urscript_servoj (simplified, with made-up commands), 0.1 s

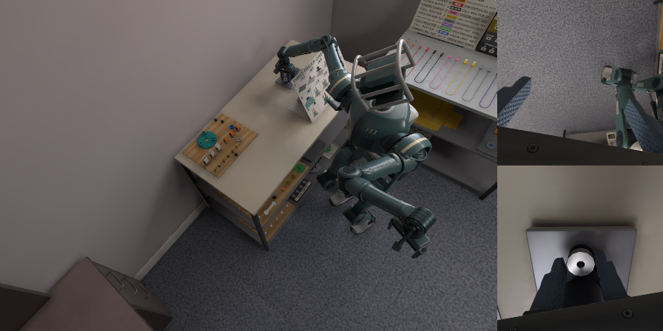R joints 80 117 -113 68 -72 64 -89, 64 -739 43, -1 2 -100, 56 -82 -2, 34. L joints 104 -7 63 101 69 115 79, 314 475 378, 0 0 -100, 0 -100 0, 110. Torso joints 375. Base. Camera 800 590 1548, -13 -51 -85, -87 47 -15
right: servoj([1.3942, 2.0438, -1.9761, 1.1854, -1.2544, 1.1121, -1.5540])
right: rq_move(177)
left: servoj([1.8119, -0.1274, 1.0930, 1.7577, 1.2090, 2.0054, 1.3714])
left: rq_move(0)
set_torso([0.375])
set_base([0.000, 0.000, 0.0000])

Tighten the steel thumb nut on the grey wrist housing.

right: servoj([1.4532, 2.0522, -1.9844, 1.1846, -1.3064, 1.1417, -2.0245])
left: servoj([1.8110, -0.1277, 1.0935, 1.7590, 1.2100, 2.0047, 1.3715])
set_torso([0.377])
